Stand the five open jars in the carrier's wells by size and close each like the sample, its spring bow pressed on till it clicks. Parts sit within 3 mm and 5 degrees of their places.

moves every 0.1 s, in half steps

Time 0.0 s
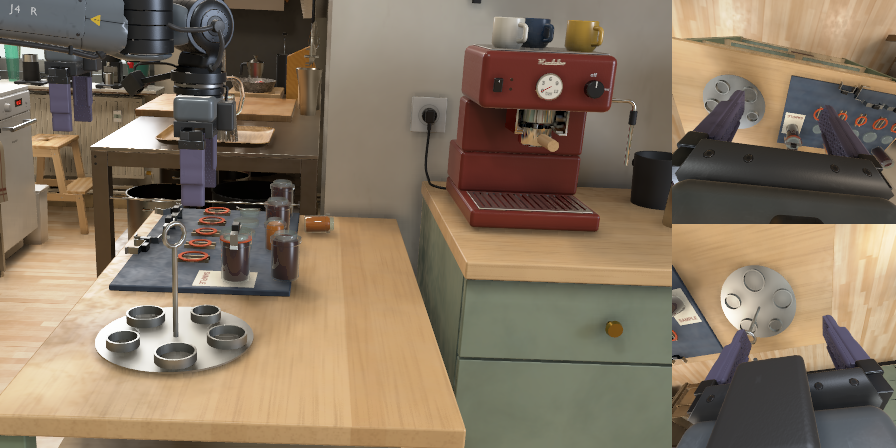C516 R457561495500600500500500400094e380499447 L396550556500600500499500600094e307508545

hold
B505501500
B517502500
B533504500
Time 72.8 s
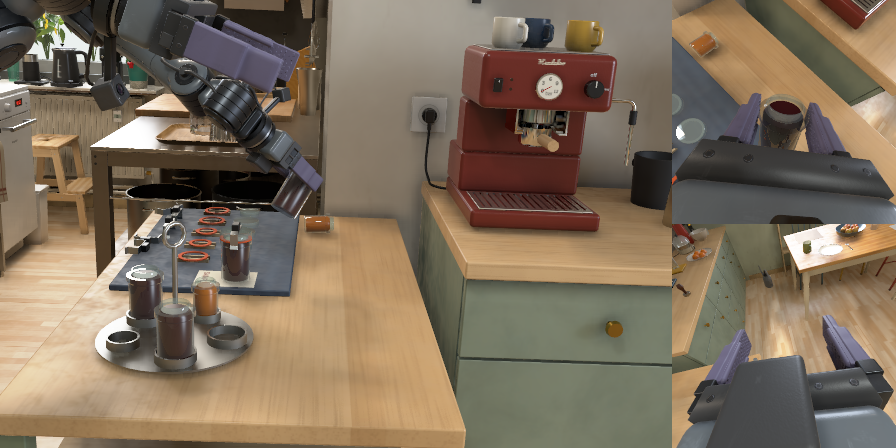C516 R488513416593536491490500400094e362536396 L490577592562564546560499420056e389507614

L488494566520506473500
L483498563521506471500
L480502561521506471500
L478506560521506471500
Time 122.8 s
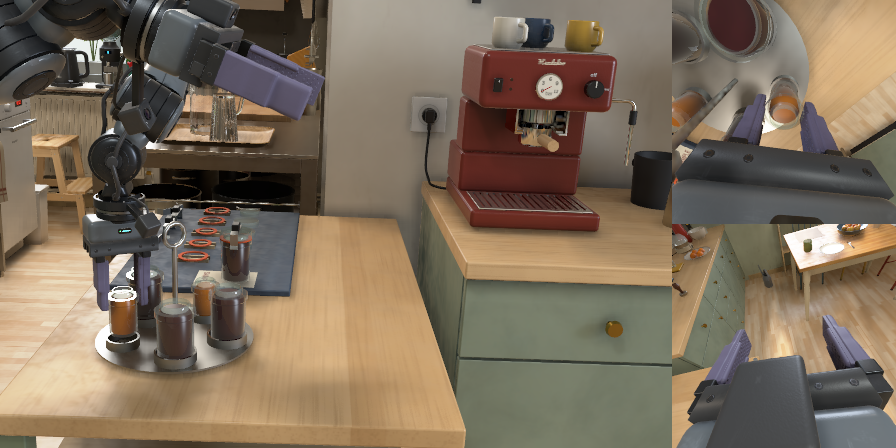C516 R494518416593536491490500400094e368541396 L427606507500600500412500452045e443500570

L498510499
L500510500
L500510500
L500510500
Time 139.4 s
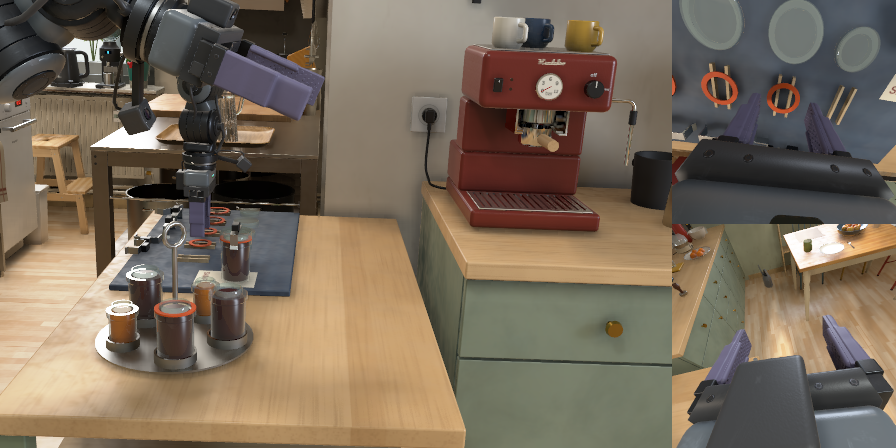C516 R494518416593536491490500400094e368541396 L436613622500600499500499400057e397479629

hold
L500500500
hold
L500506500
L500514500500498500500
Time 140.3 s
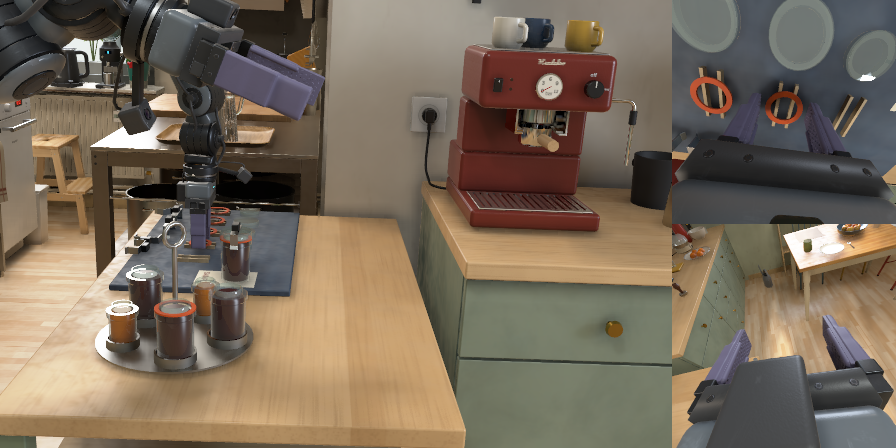C516 R494518416593536491490500400094e368541396 L436619622500600499502499400057e400483627

L500508500
L499502502
hold
L500500500500500500470
hold
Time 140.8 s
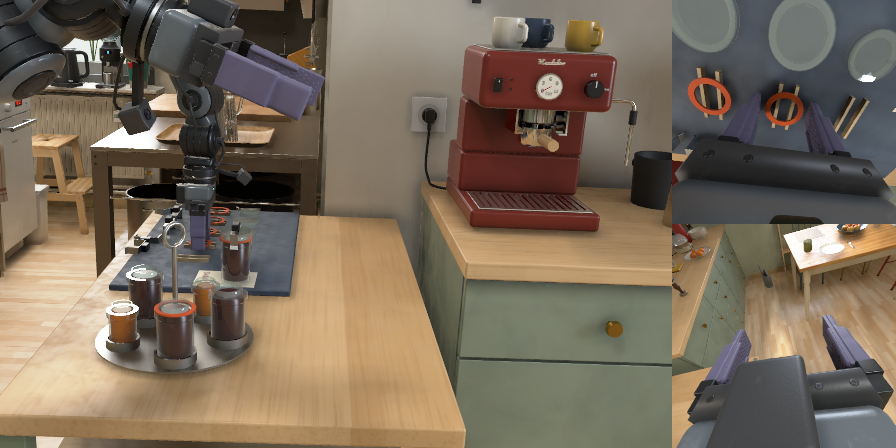C516 R494518416593536491490500400094e368541396 L436620622500600500502500400057e401484626

hold
hold
hold
hold
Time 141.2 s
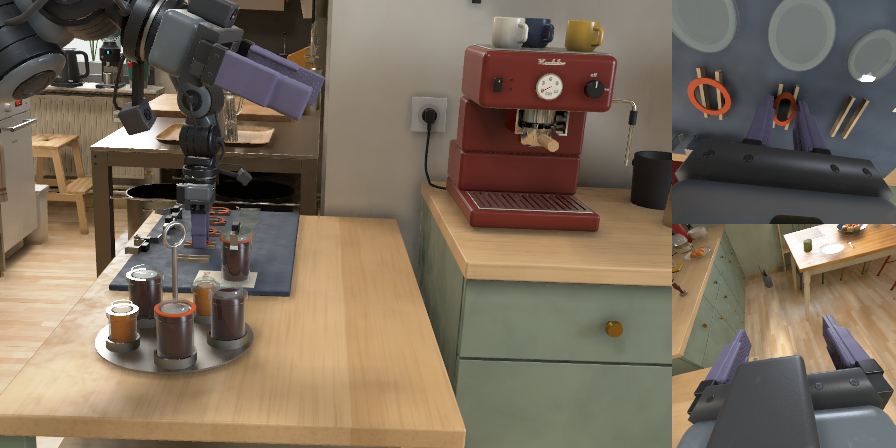C516 R494518416593536491490500400094e368541396 L436620622500600500502500400028e401484626

hold
hold
L500500500500500500497
hold
hold
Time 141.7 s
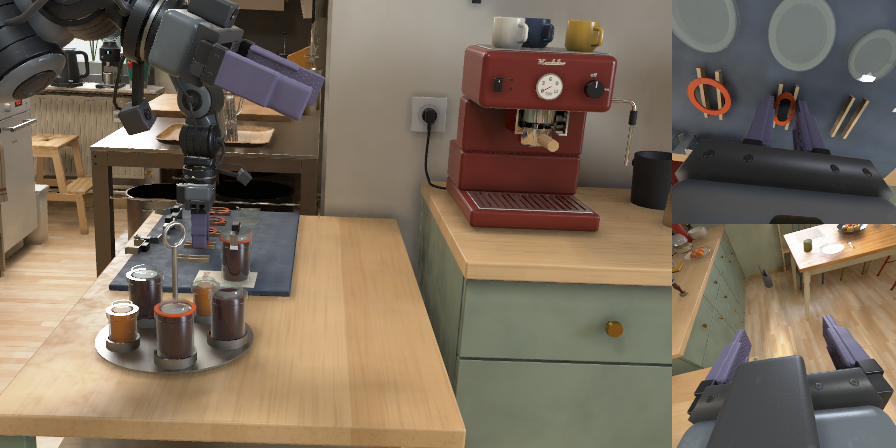C516 R494518416593536491490500400094e368541396 L436620622500600500502500400025e401484626

hold
L500500500500500500497
hold
L500500500500500500497
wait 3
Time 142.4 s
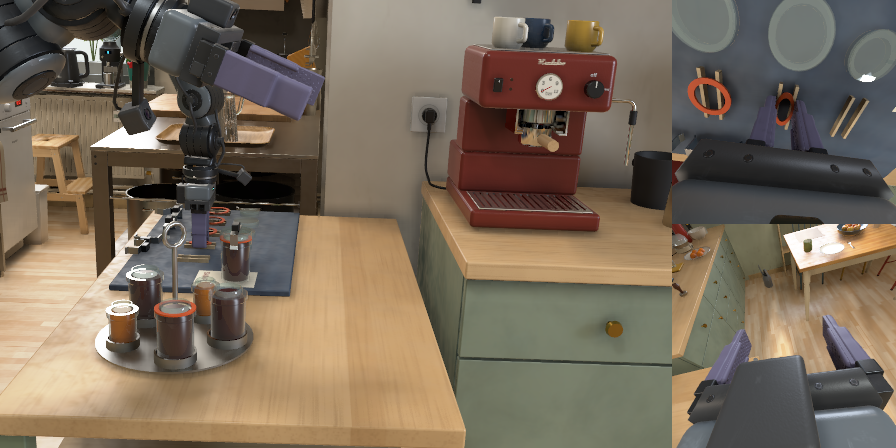C516 R494518416593536491490500400094e368541396 L436620622500600500502500400023e401484626

L500488500
L501472498
L502448489500498500500
L505430477500494500500
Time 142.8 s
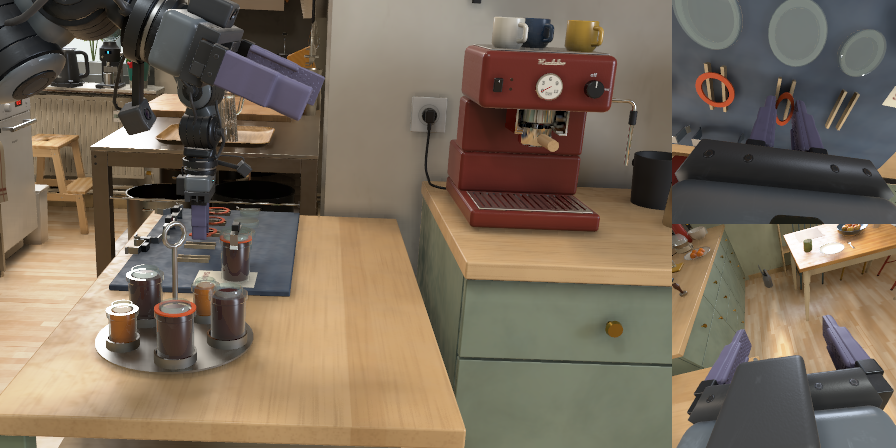C516 R494518416593536491491500400094e368541396 L436613621500600500503500400023e397480629

L510424456500488500500
L513428432500482500500
L518440414500476500500
L519452405499472502500
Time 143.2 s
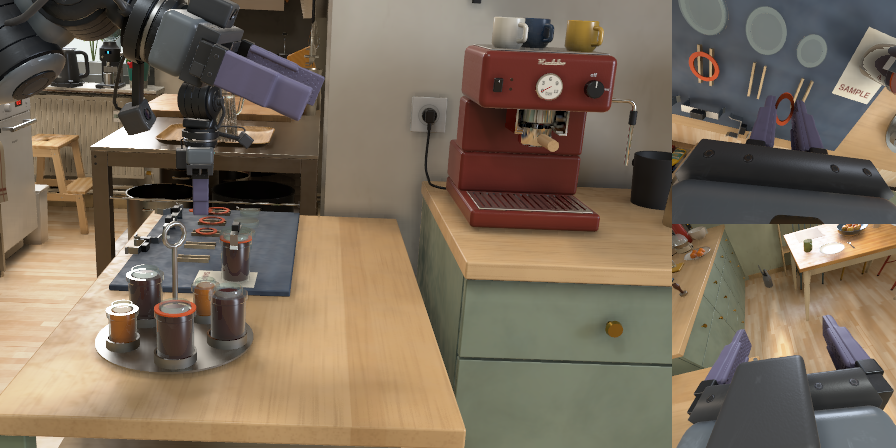C516 R494518417593536491491500400094e368541396 L439599610501600500513500401023e393474631

L519464398499472502500
L518476395502472501500
L519484393502470501500
L521488394499470502500
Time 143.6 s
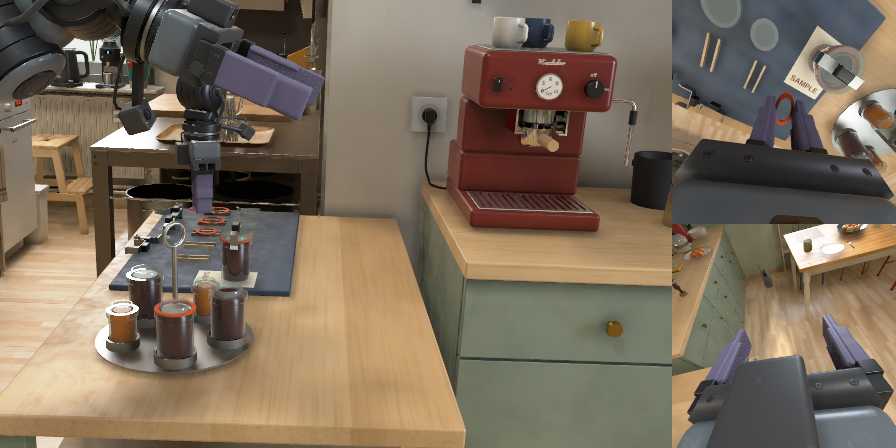C516 R494518416593536491490500400094e368541396 L443591585500600500537500407023e403477627

L521492394499470502500
L519496393500470500500e574522453
L519498393500470500500
L520502396500470500500
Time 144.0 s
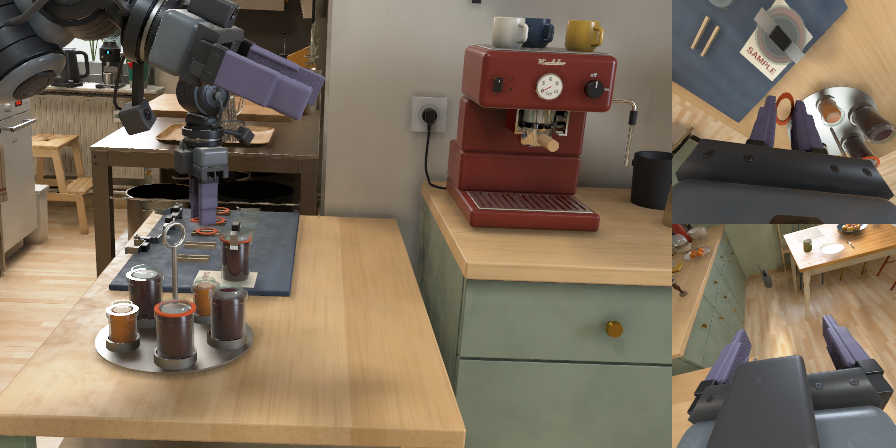C516 R494518416593536491490500400094e368541396 L448590561500600500558500418023e419482617

L520512396500472500500
L519522398500472500500
L515536414500476500500
L511546436500482500500
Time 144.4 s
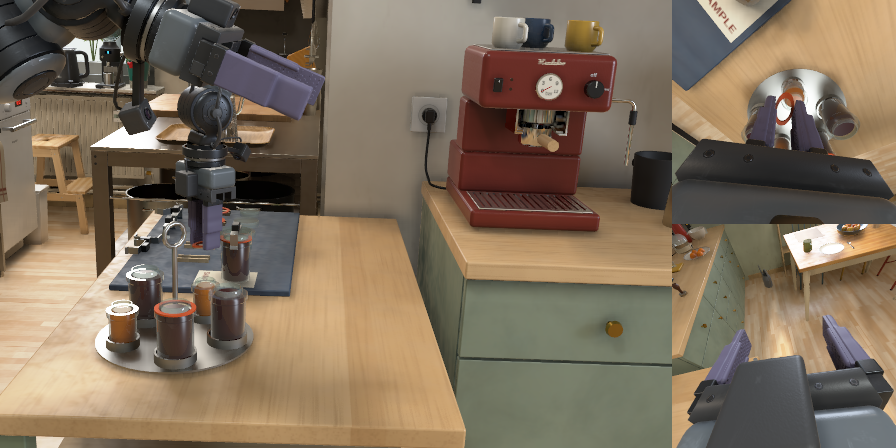C516 R494518416593536491490500400094e368541396 L452595539500600500573500432023e431491601

L507542464500490500500e518526462
L504530486e508512481
L503514499
L499504502
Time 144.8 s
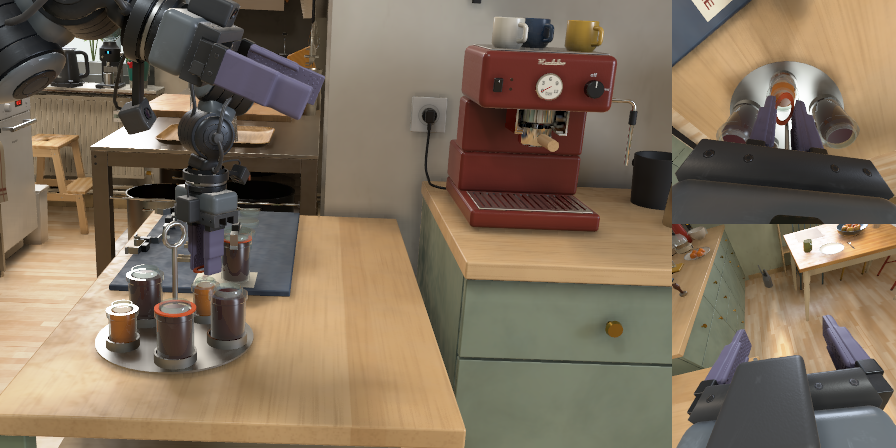C516 R494518416593536491490500400094e368541396 L453602534500600500576500435023e433495595

L500500500498498499500
L500500500
L500500500500500500500
L500500500
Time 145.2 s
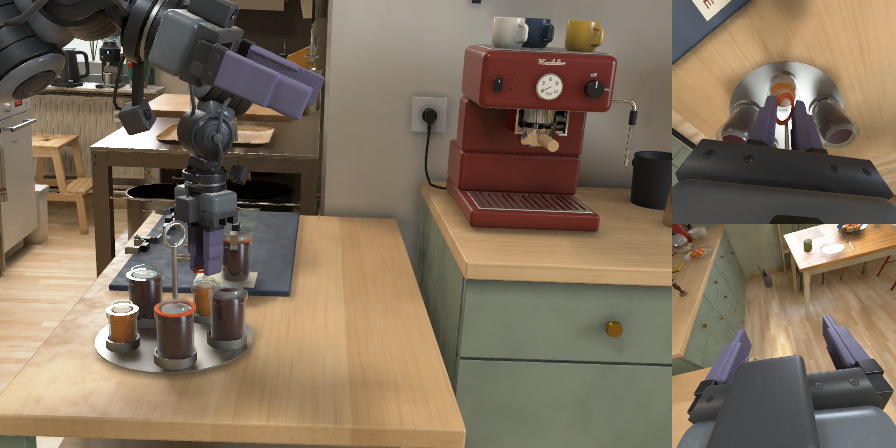C516 R494518416593536491490500400094e368541396 L452602534500600499576500436023e433495596

L500504500
L501510503
L498512503
L498510503
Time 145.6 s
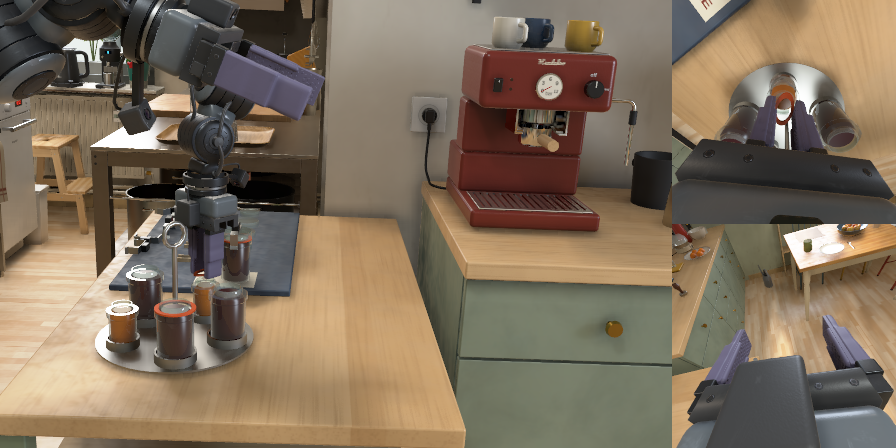C516 R494518416593536491490500400094e368541396 L452604535500600499576500436023e433496595

L499510502
L500508500
hold
hold
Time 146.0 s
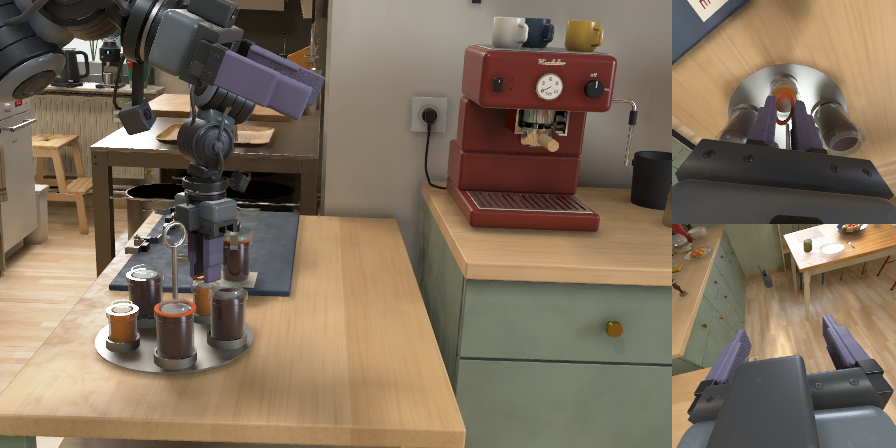C516 R494518416593536491490500400094e368541396 L452605535500600499576500435023e433497595

hold
L500500500500500500531
hold
hold
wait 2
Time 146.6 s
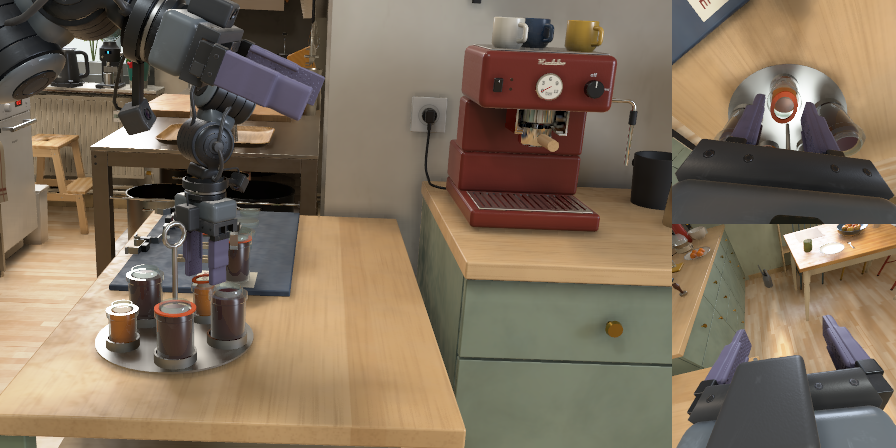C516 R494518416593536491490500400094e368541396 L452605535500600499576500435053e433497595

hold
hold
hold
hold
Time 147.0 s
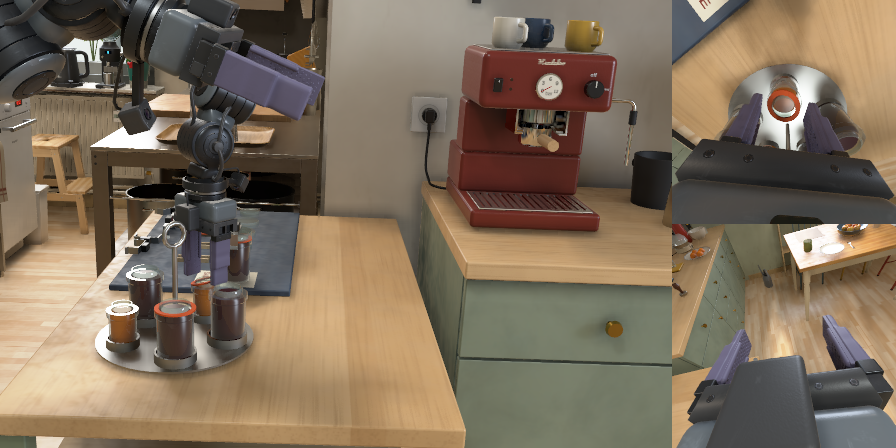C516 R494518416593536491490500400094e368541396 L452605535500600499576500435054e433497595

hold
hold
hold
L500488500
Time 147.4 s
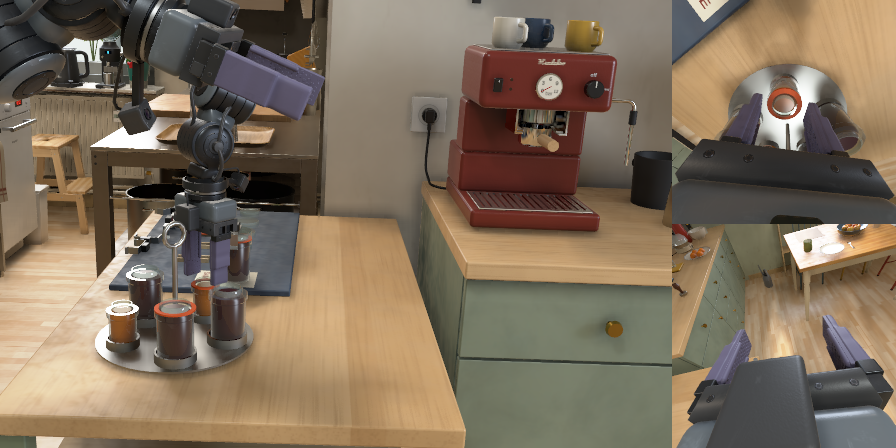C516 R494518416593536491490500400094e368541396 L452605535500600499576500435054e433497595

L499476504
L499460521500504500500
L494448539500510500504
L491450566500516500500
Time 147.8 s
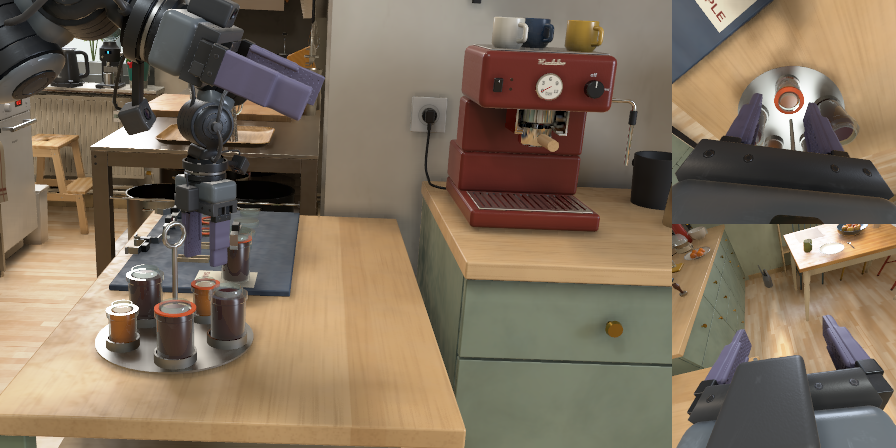C516 R494518416593536491491500400094e367541396 L452597539500600499574499433054e431492601

L486460587500520500500
L484472597500522500500
L483482599500522500500e442460563
L485490600500522500500
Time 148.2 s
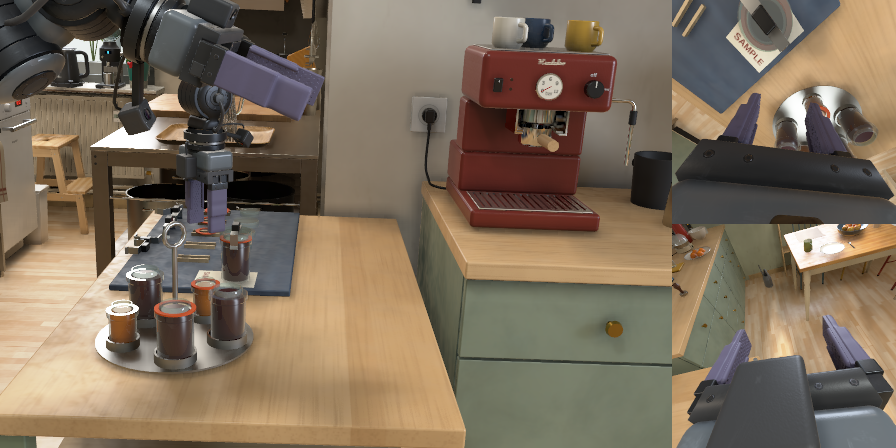C516 R494518417593536491491500400094e367541396 L449590560500600500562499422058e419483616

L484494602500524500500
L483498603502524501500
L484500602500524500500
L484502602500524500500
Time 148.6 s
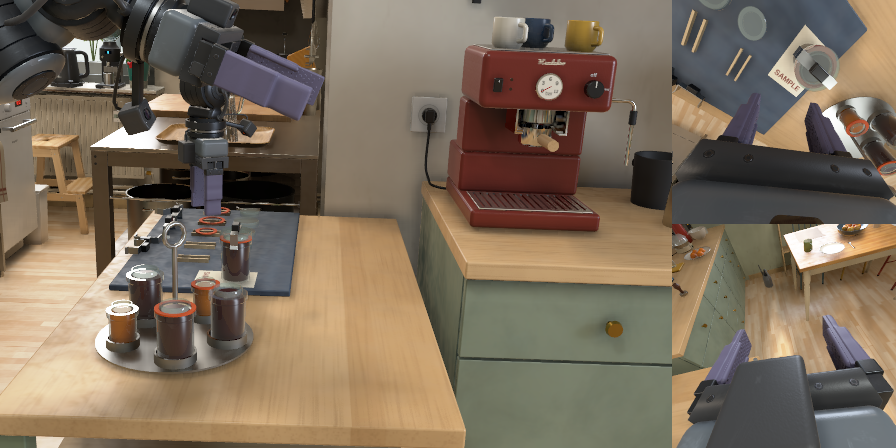C516 R494518416593536491491500400094e368541396 L445589582500600500547499412058e404477627

L484504602500524500500
L484508602500524500500
L484510602500522500500
L484514602500522500500
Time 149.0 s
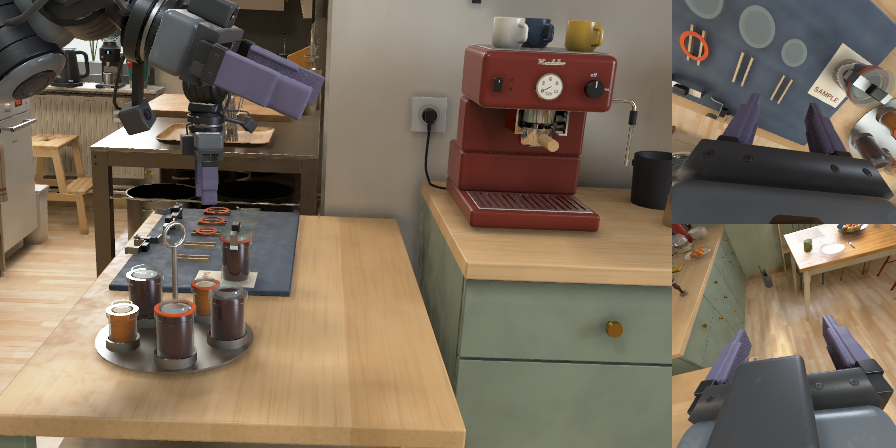C516 R494518416593536491491500400094e368541396 L442591605500600499530499405058e392473632

L484518602500524500500
L485522600500524500500
L485528596500522500500e494498501
L485540593500520500500e509506497
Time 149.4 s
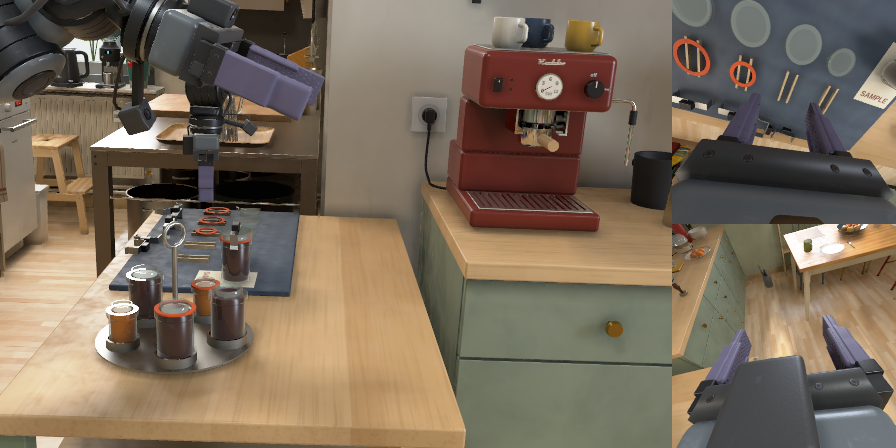C516 R494518416593536491491500400094e368541396 L438596627499600499513499401058e388472633

L489550583501520498500e519516493
L490558563503516499500
L493560543500510500500
L497550522500506500500
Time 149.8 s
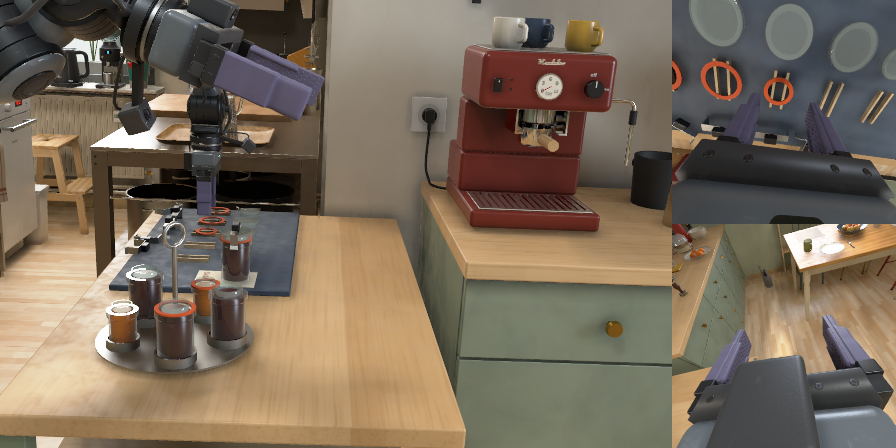C516 R494518416593536491490500400094e368541396 L436608642499600499501499400058e394478630

L498532506
L500514500
hold
hold
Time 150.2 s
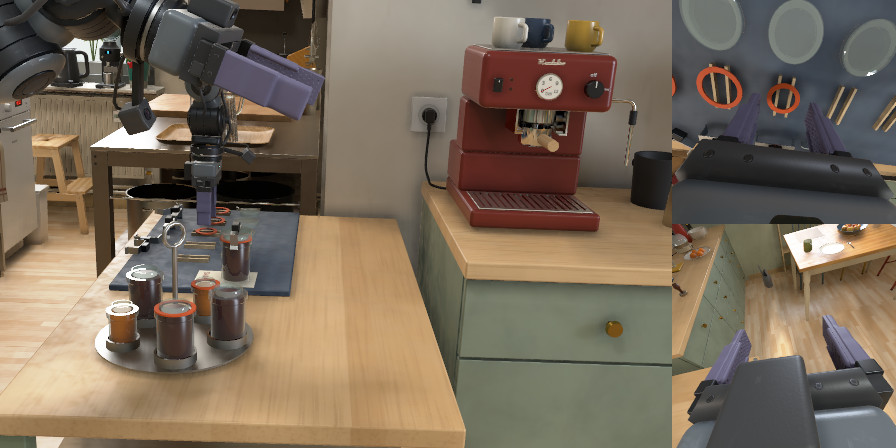C516 R494518416593536491490500400094e368541396 L436613643499600500500500400058e396481629

hold
L500506500
L500514500
L500524500500498500500
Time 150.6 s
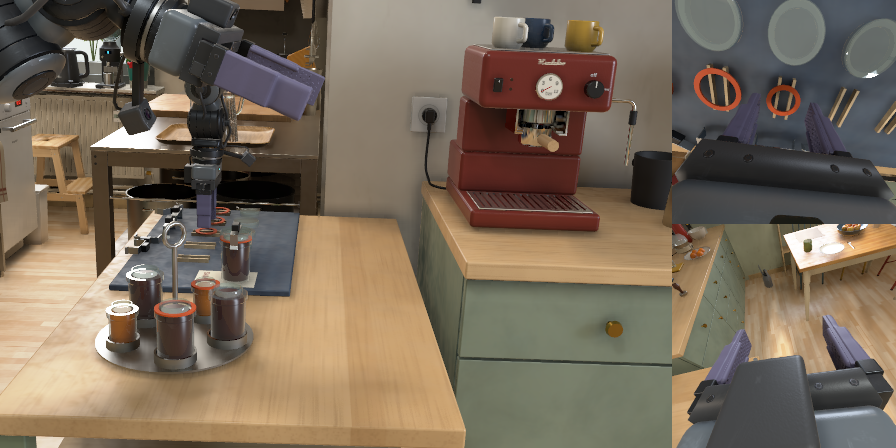C516 R494518416593536491490500400094e368541396 L436615643499600500500500400058e397482628

L500530500
L500526500
L500516500
hold
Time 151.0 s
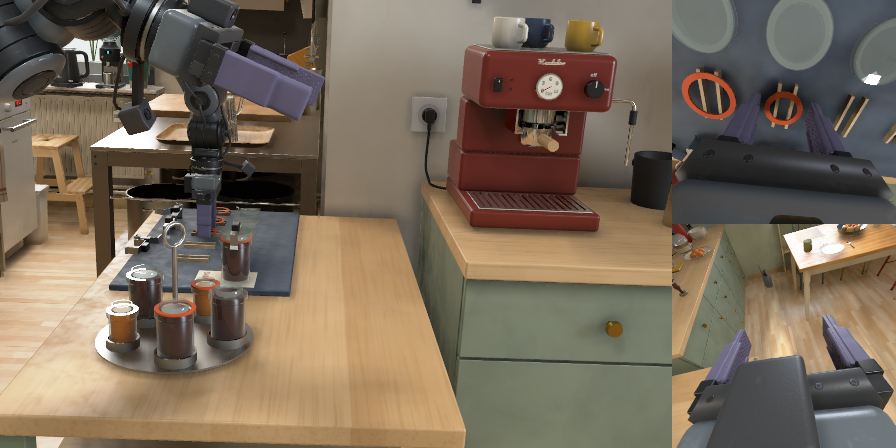C516 R494518416593536491490500400094e368541396 L436619643499600500500500400058e399486626

L502502501
L502500501500500500470
L500500500
hold
hold
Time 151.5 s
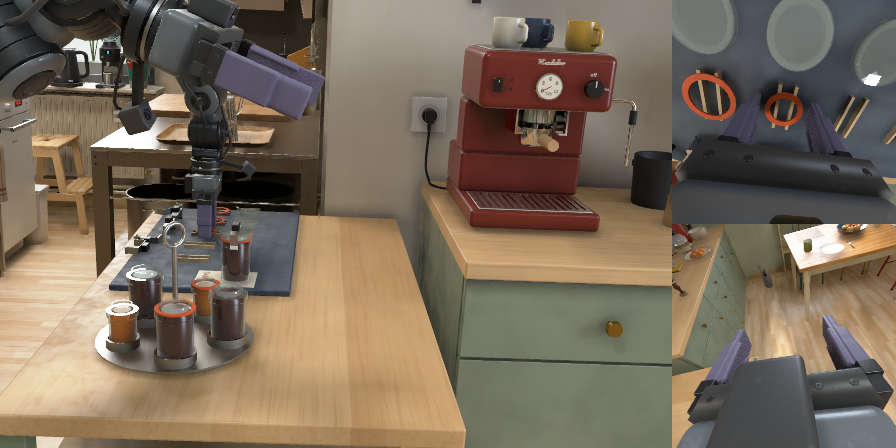C516 R494518416593536491490500400094e368541396 L436620643499600500500500400053e399486626

hold
hold
L500500500500500500497
hold
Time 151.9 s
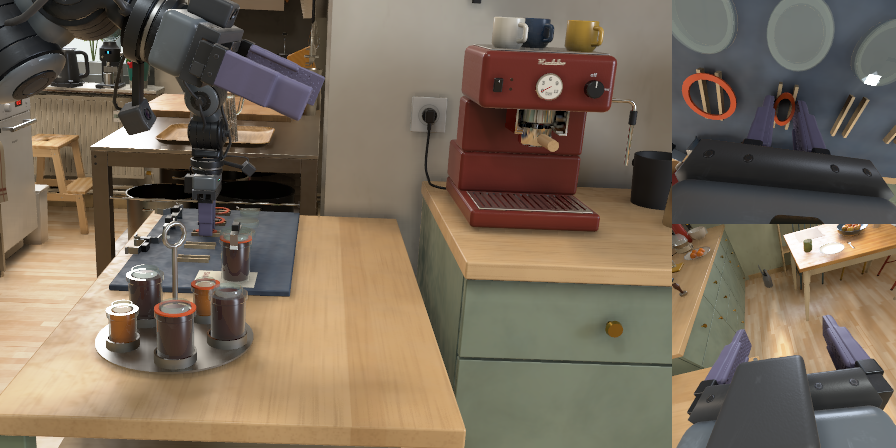C516 R494518416593536491490500400094e368541396 L436620643499600500500500400026e399486626

hold
hold
L500500500500500500497
hold
L500500500501500498497
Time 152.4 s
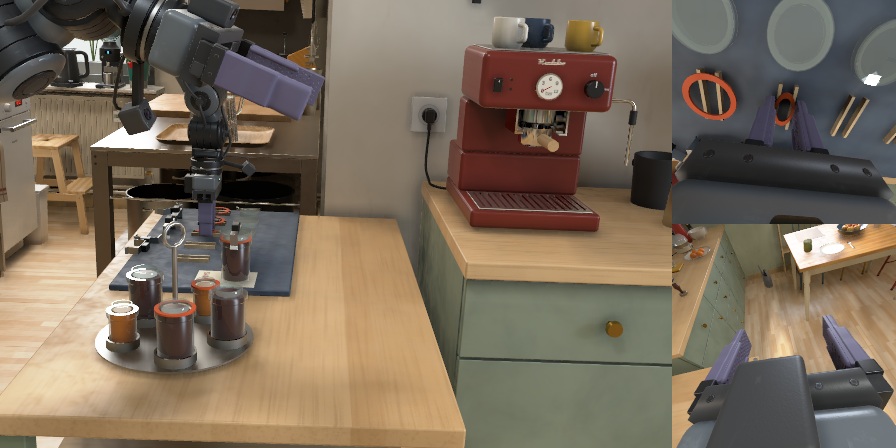C516 R494518416593536491490500400094e368541396 L436620643499600500500500400024e399486626

hold
hold
hold
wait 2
L498490499
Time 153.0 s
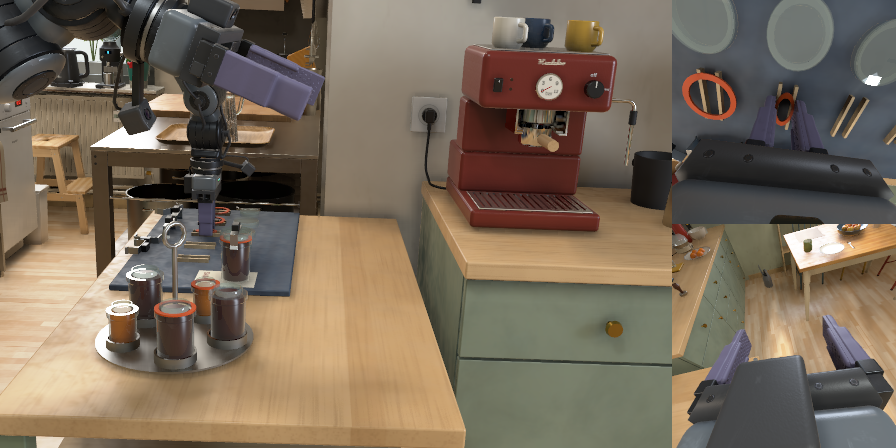C516 R494518416593536491490500400094e368541396 L436620643500600500500500400023e399486626

L500478493
L506468473500506500500
L507464449499512502500
L509466424499518502500
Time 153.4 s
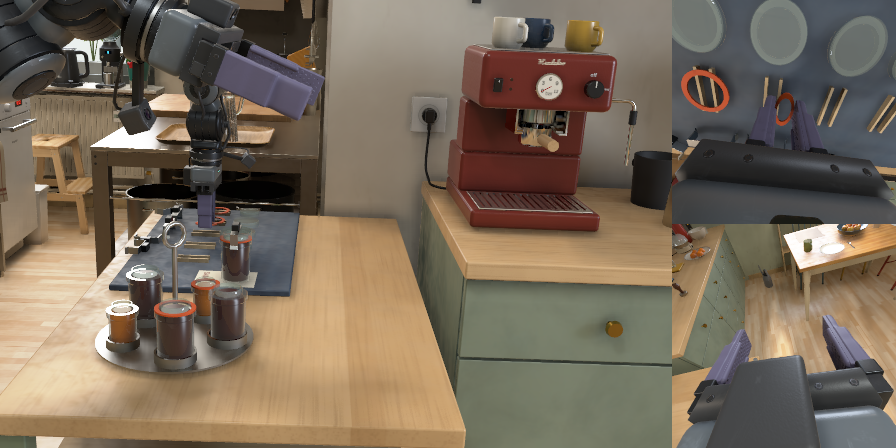C516 R494518417593536491490500400094e368541396 L437614639500600500497500400023e396481629

L510470408500520500500
L510474401500522500500
L506478399500522500500e510488499
L505480398500522500500
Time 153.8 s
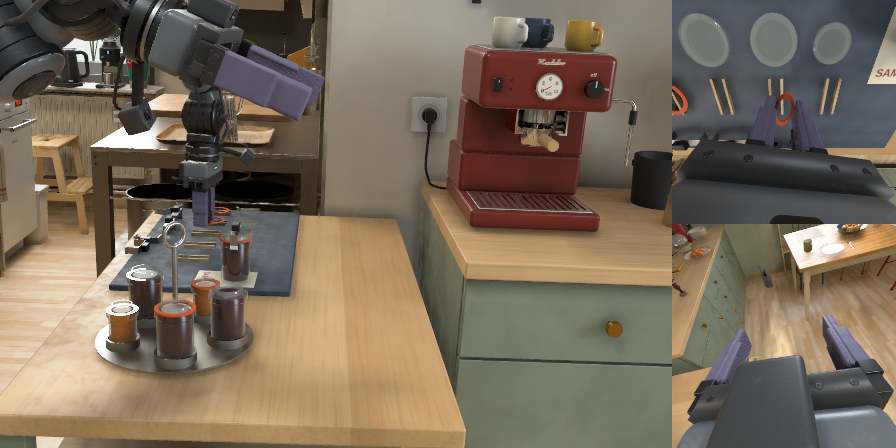C516 R494518416593536491490500400094e368541396 L438607616500600500480500402023e396477630

L502480398499524502500
L497482398499524502500
L495482399500522500500
L492482399500522500500
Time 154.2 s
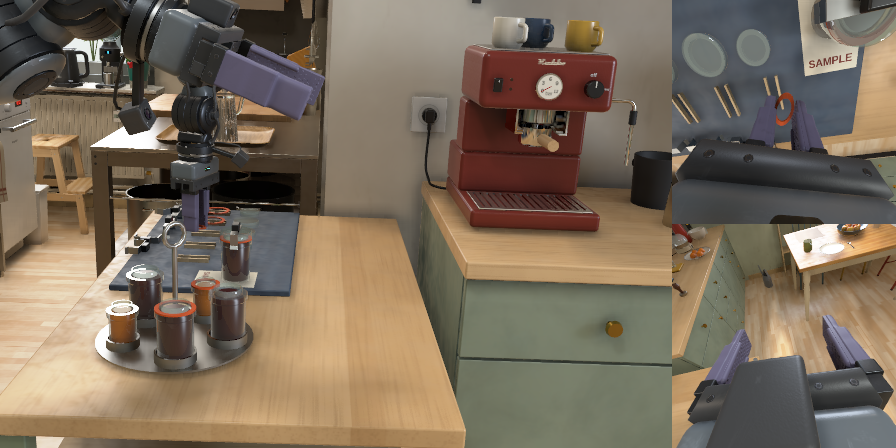C516 R494518416593536491490500400094e368541396 L438603593500600501463500407023e401478628

L490480398497522501500e538506482
L487480399499522502500e547508476
L485482402500522500500e550512471
L481484401500522500500
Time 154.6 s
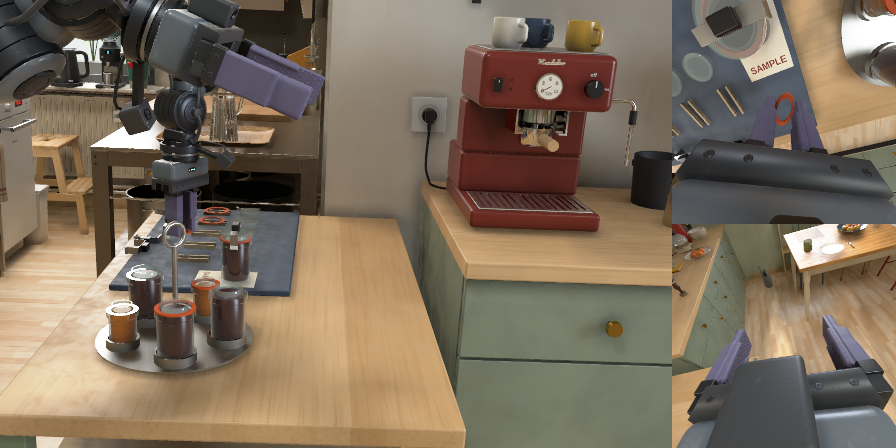C516 R494518416593536491490500400094e368541396 L436599574500600500449500414023e411480622

L478482402500522500500
L477482399500524500500
L475484400500524500500
L475486400499522502500
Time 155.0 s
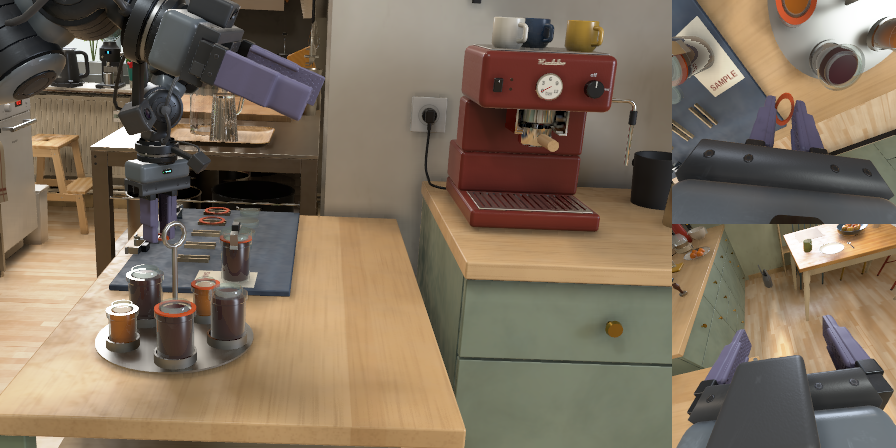C516 R494518416593536491490500400094e368541396 L430595549500600500433500426023e423486612

L475488400499522502500
L479492400500522500500e566524409
L483496398500524500500
L493504397500524500500
